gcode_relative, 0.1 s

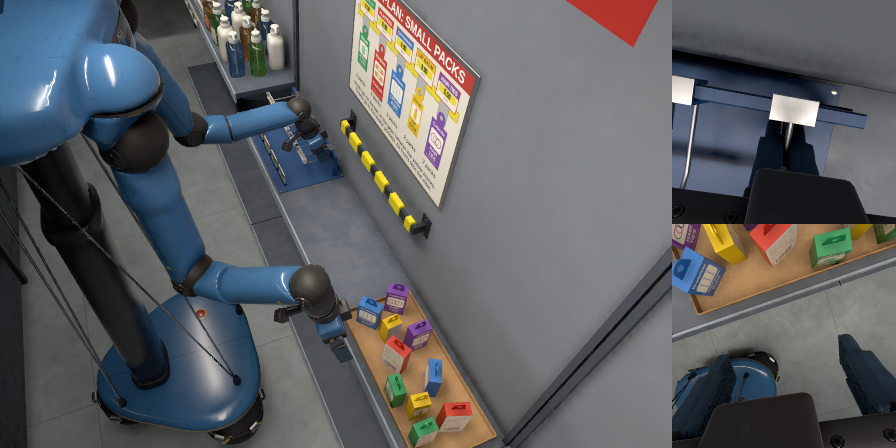R 377 -459 987, 29 -3 -96, -10 -99 0, 94. L 590 248 840, 35 2 -93, 5 -100 0, 8. Base. Camera 141 -951 1988, 26 60 -76, 94 -35 4

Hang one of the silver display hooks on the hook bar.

T2 G91 G1 X0.1 Y0.0 Z1.8 A0.0 B0.0 C0.0 S0.1
